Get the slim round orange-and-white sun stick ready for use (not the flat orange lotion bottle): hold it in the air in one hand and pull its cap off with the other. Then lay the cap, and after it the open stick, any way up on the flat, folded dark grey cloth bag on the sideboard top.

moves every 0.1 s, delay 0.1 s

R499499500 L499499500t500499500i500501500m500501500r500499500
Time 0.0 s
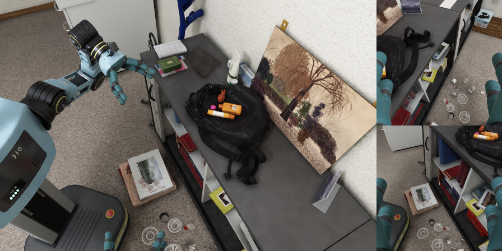C554 R467670285503542591600494499112t519434631i519566631m481566631r481434631e394676228 L459648395571549450441503420112t519566631i519434631m481434631r481566631e398689448

L504503501500499500500t500488500i500512500m500512500r500488500
L512508504501498501500
L523516508501496503500t500489500i500511500m500511500r500489500
L534522512501495504500t500489500i500511500m500511500r500489500
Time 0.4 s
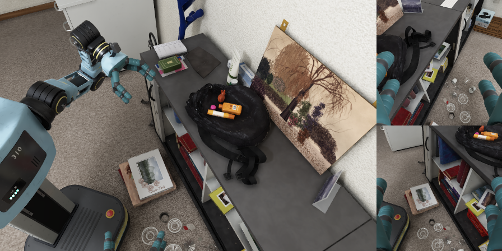C554 R467670285503542591600494499112t519434631i519566631m481566631r481434631e394676228 L462650396571550451442503419093t519554631i519445631m481445631r481555631e398689448

R499500499 L544529515502493505500t500489500i500511500m500511500r500489500
L552534518502491505500t500489500i500511500m500511500r500489500
L558537520503490506500t500489500i500511500m500511500r500489500
L561539521503490506500t500489500i500511500m500511500r500489500
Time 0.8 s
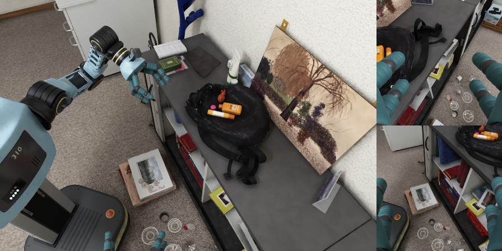C554 R467670285503542591600494499112t519434631i519566631m481566631r481434631e395676228 L475658400572554456447501415071t519543631i519456631m481456631r481544631e397689448

L562540521503490506500t500489500i500511500m500511500r500489500
L562541521503489506500t500495500i500510500m500510500r500490500
L562541521503489506500t500496500i500505500m500505500r500495500
L562541521503489506500i500502499m500502499r500498499
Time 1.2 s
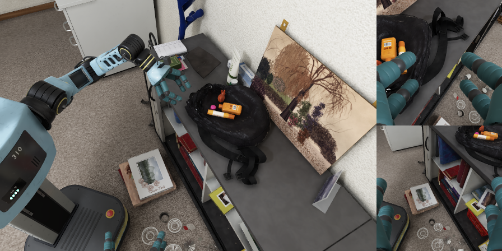C554 R467670285503542591600494499112t519434631i519566631m481566631r481434631e394676228 L497672407571562466457500410047t519532631i519468632m481468632r481532632e400682451

L560539521503490506500t500491498i500510498m500510498r500490498
L558537520503490505500t500499500i500502500m500502500r500498500
L552533519503491505500
L545528517503492504500
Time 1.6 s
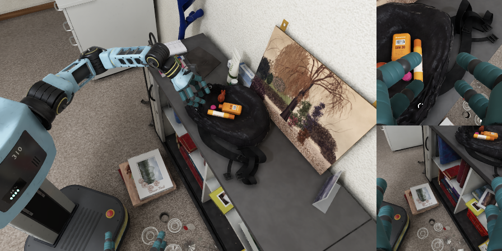C554 R467670285503542591600494499112t519434631i519566631m481566631r481434631e394676228 L514683413569567473465499406038t519527631i519473631m481473631r481527631e406672453

L537522515502493503500t500502500i500498500m500498500r500502500
L529517513502494502500
L520510509
L511505505501497500500
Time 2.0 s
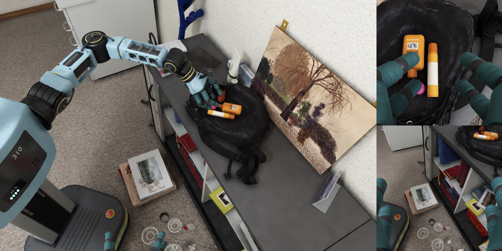C554 R467670285503542591600494499112t519434631i519566631m481566631r481434631e394676228 L526692418568571480472500404044t519530631i519470631m481470631r481530631e415652451

hold
R498499500
hold
hold
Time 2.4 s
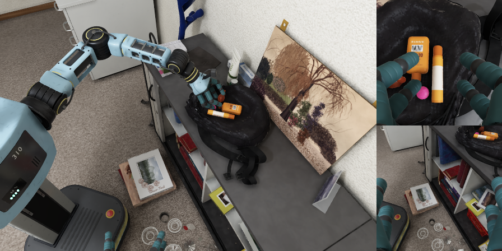C554 R467670285503542591600494499112t519434631i519566631m481566631r481434631e394676228 L528692419568571481473500404044t519530631i519470631m481470631r481530631e416649450

hold
hold
hold
L497498499
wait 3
